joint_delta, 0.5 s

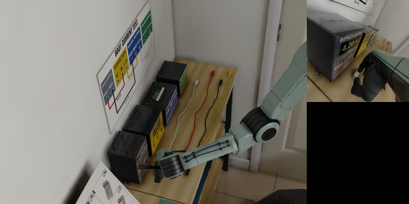R joints -53 29 61 -39 -97 122, 541 376 26, 24 10 -97, 39 -92 0, 9, tips 22 36 128, 24 77 131, 8 52 90, -13 48 80. Torso joints 722. Base. Camera -58 1184 1389, 42 -58 -70, -85 -51 -8

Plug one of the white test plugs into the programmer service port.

R522484517507570347501t500500500i500500500m500500500r500500500 B500500500
